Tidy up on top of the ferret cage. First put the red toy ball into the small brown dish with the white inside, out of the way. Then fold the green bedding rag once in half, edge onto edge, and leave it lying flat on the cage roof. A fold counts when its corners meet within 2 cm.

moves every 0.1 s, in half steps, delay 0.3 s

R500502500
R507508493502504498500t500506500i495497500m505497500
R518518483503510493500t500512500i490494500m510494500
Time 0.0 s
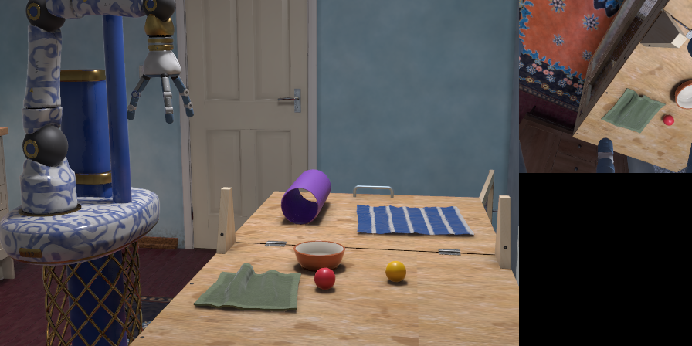C510 R443542644499600501598501478142t500418647i571541647m429541647e368481677

R532530469502516490500i490494500m510494500
R544540457502520488500t500509499i491495499m509495499
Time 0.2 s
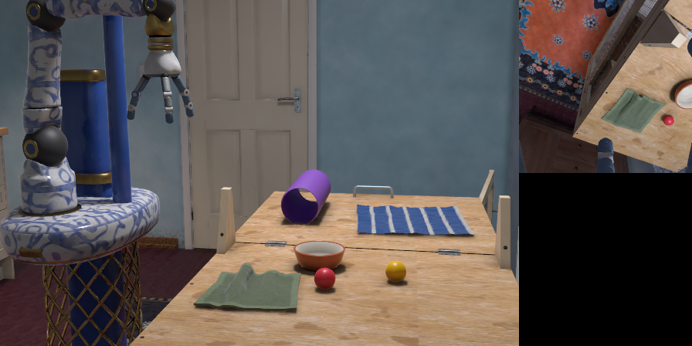C510 R444543643500600501597500477142t500419647i570540647m430540647e369481676

R555548449504522483500t500506500i491495500m509495500
R564554442505524481500t500505500i490495500m510495500
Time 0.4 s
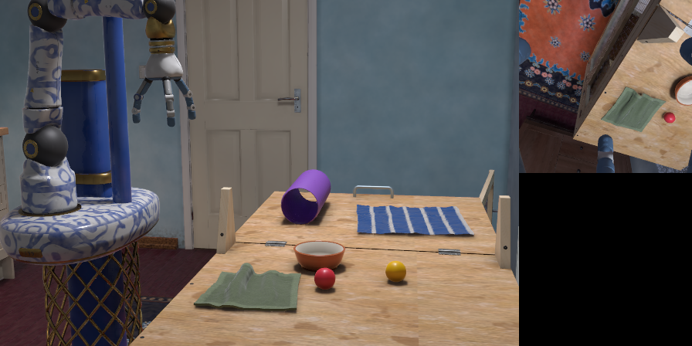C510 R447545640503600502596497471127t500429647i562536647m438536647e371482675

R567558437505526481500t500506500i490494500m510494500
R569560435505528481500t500507500i490494500m510494500
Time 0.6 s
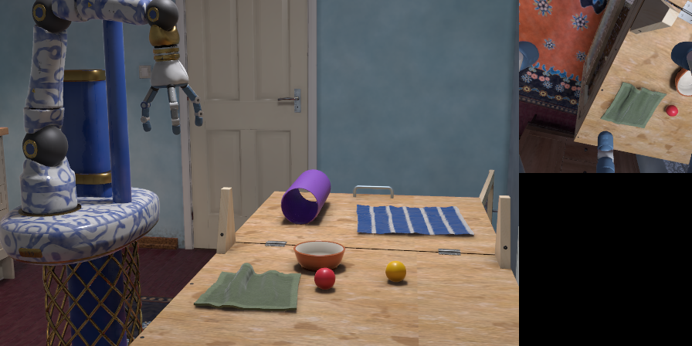C510 R453550635509600503593493463117t500433647i557533647m443533647e375483672

R569560437505530479500t500508500i490494500m510494500
R569558437505530477500t500508500i490494500m510494500
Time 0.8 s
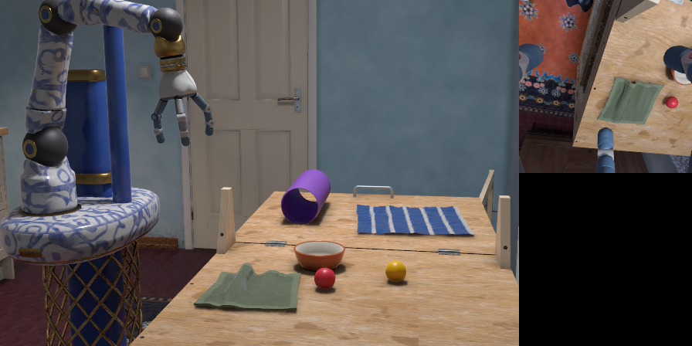C510 R460557628516599504588488454106t500436647i551530647m449530647e381484668

R569558437505532477500t500508500i490494500m510494500
R571558436505532477500t500508500i496498500m504498500
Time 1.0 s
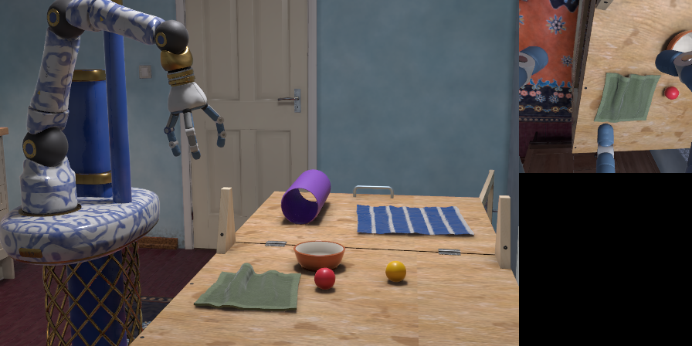C510 R468563621523597504582483444094t500441647i545526647m455526647e387487664

R571558436505532477500t500509500i496497500m504497500
R571558436505530477500t500509500i497498500m503498500
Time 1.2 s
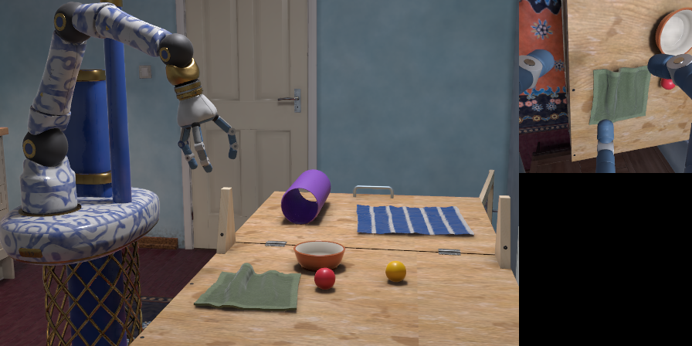C510 R476569614530595503573479435081t500446647i540523647m460523647e392490659

R572556438503530477500t500501500
R573556438503530477500t500510498i484491496m516491496
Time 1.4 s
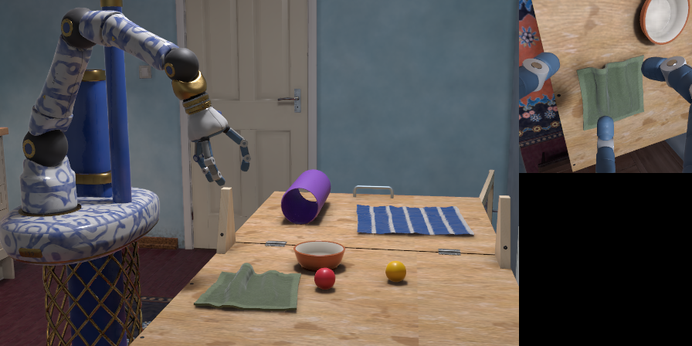C510 R484575607538593501563475426075t500451647i538522647m462522647e397494654

R574556440505528479500t500503500i499500500m501500500e549552466
R574556442505526479500t500505500
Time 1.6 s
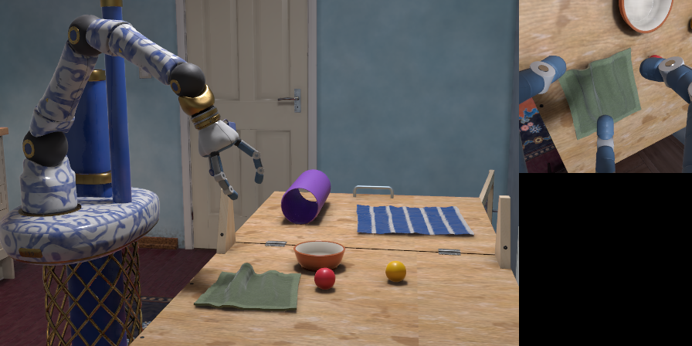C510 R492582600544590498552472419069t500455647i536520647m464520647e402499649

R570554445503524481500
R565548450502524484500
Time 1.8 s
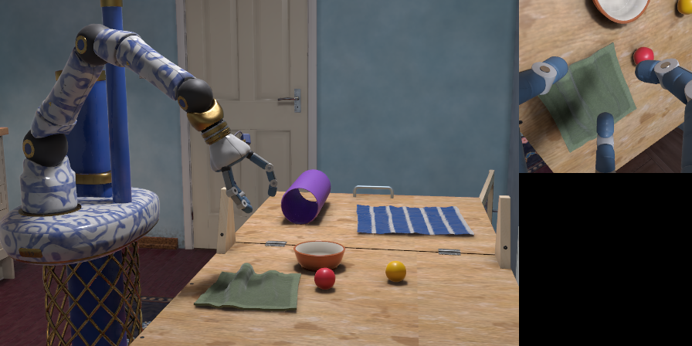C510 R500587593550586495541471414054t500459646i528516645m472516645e408505645

R556540457502520486500
R549532466502514488500
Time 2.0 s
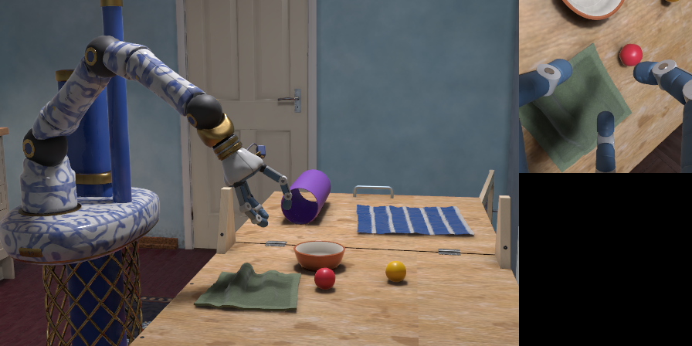C510 R507593587555583491532470410062t500460646i533519647m467519647e414512641

R538526472501510492500
R529520479
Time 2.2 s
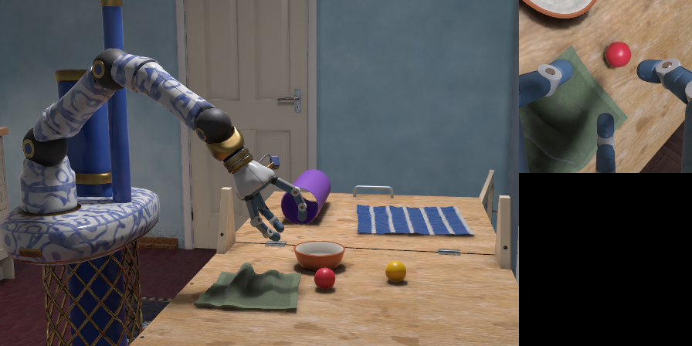C510 R514598582558581488523470408064t500460646i534520647m466520647e418519639

R516512487
R505506495
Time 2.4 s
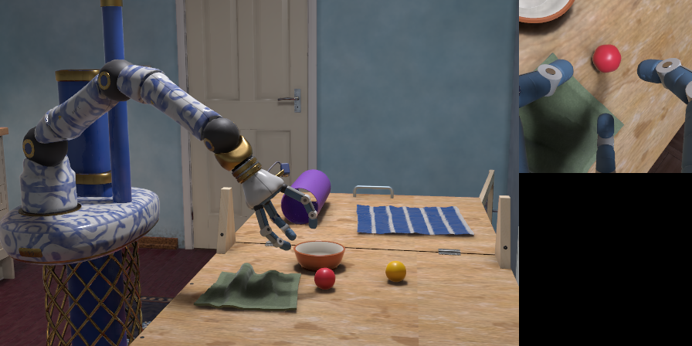C510 R518601579559579486519470407064t500460646i534520647m466520647e421525637

hold
R500502502500500498500
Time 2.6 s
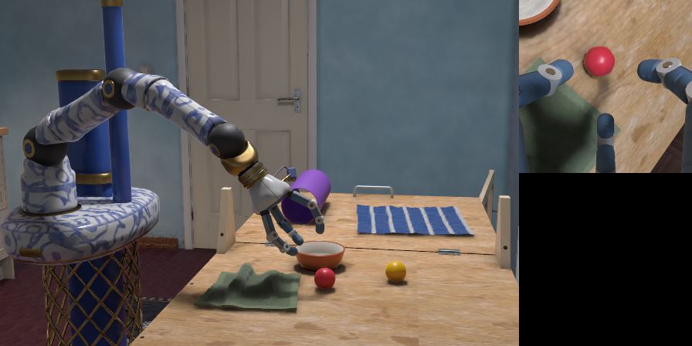C510 R520602578560579486518469407064t500460646i534520647m466520647e422528636

R500502500
Ri499499500m501499500
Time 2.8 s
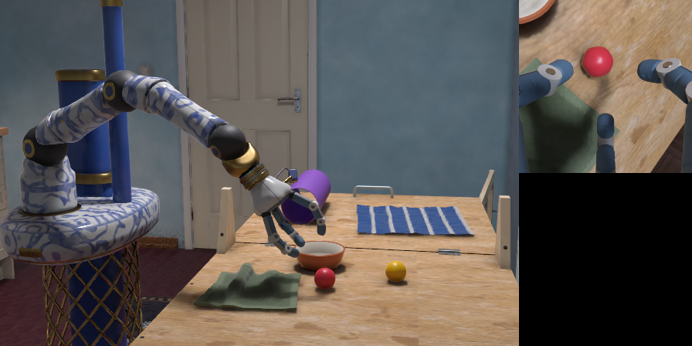C510 R520602578560579486518469407064t500460646i534520647m466520647e422528636

R504512497t500502500i497498499m503498499
R510528497t500508498i490494497m510494497
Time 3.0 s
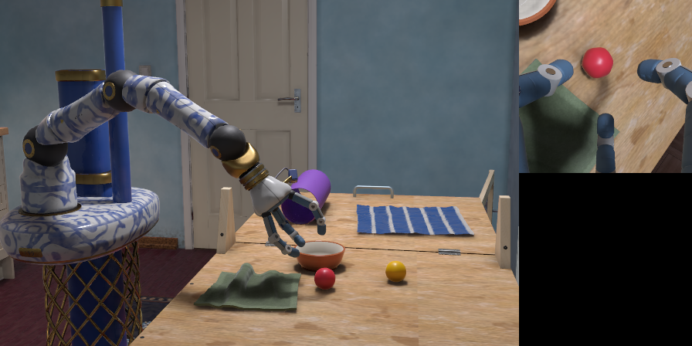C510 R520602578560578486518469407064t500460646i534520647m466520647e422528636

R517546495t500503500i496498499m504498499
R523556492t500500501i502501501m498501501
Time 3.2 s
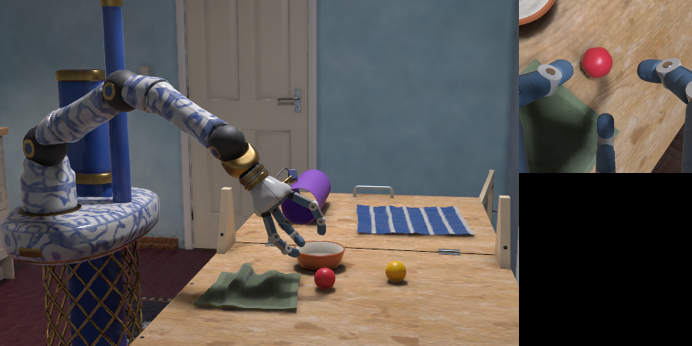C510 R520603577560578485518469407062t500460646i534519647m467519647e422529636

R527558492t500497501
R527550492m496502501
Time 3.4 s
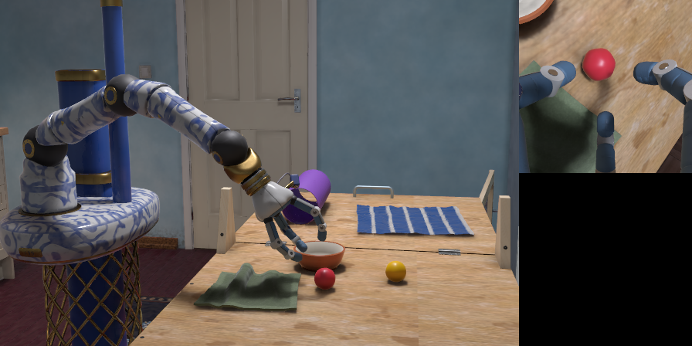C510 R522606577560579486518469407053t500464646i529517645m471517645e423531635

R525538494
R521528495
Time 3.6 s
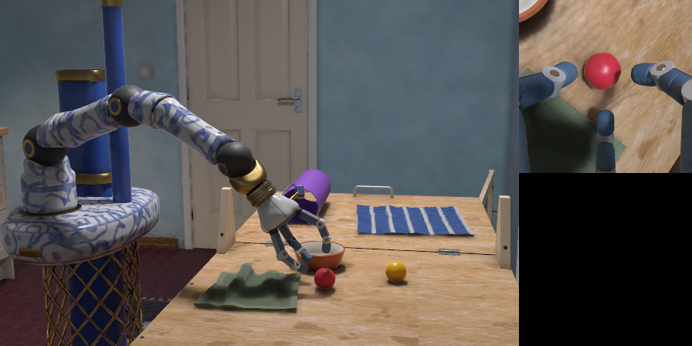C510 R525614576560579486518469406057t500463647i531518646m469518646e426541634

R512518498
R504508499
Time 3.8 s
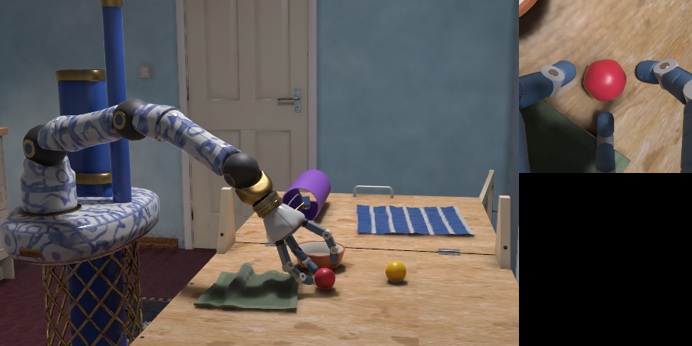C510 R528618575560579486518469407060t500462647i533519647m467519647e428548633

hold
hold
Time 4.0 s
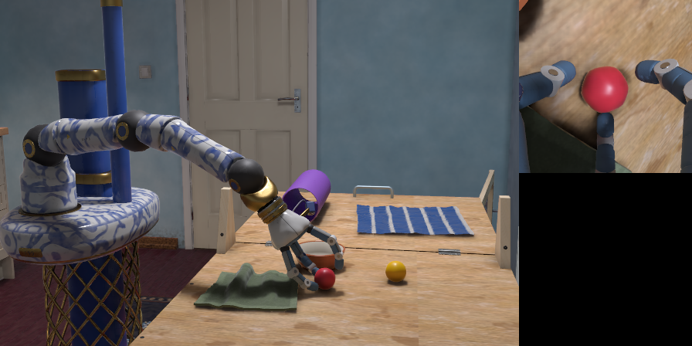C510 R529620575560579486518469407060t500462646i533519647m467519647e429552633

hold
Ri499499500m501500500
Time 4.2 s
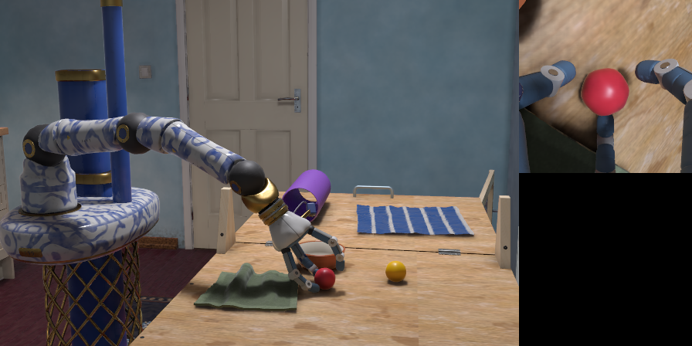C510 R529620575560578486518469407060t500462646i533519647m467519647e429552633

Rt500505500i495497500m504498500
hold
Rt500505500i495497500m504497500
Rt500505500i495497500m504497500
Rt500505500i495497500m504497500
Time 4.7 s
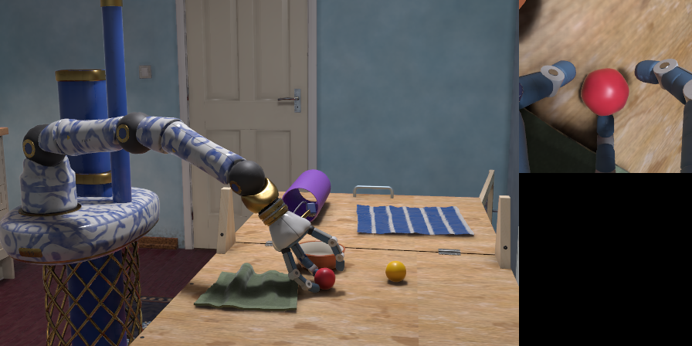C510 R529620575560578486518469407055t500464647i531518647m469518647e429552633

Rt500505500i495497500m504498500
Rt500505500i495497500m505498500
